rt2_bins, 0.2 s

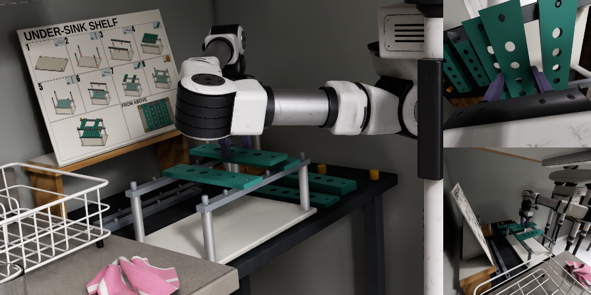R 629 10 1028, 0 -1 -100, 0 100 -1, 57. Base. Camera -320 1098 1406, 65 -72 -25, -75 -65 -9

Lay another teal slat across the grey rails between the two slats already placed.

0 128 141 126 128 128 128 145 128 128 128
